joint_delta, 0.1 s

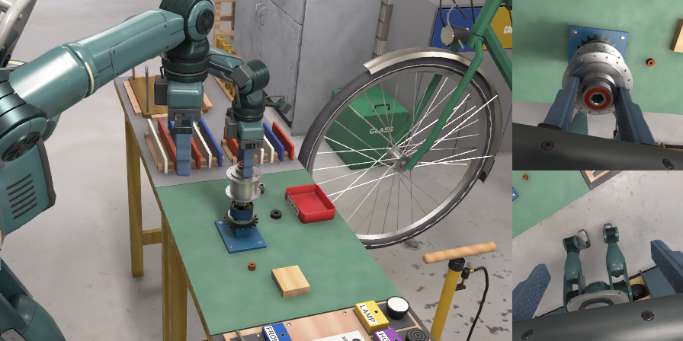R joints 150 22 -120 84 -36 97 -130, 402 -109 416, 0 0 -100, 0 -100 0, 110. L joints 110 39 -106 85 -74 88 52, 521 218 190, 1 -1 -100, 16 -99 1, 39. Torso joints 405. Base. Camera 430 -971 904, 8 85 -52, 100 -6 7

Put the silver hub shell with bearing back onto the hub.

R500500500501500500500500 L487502496507490485504489 B500500500
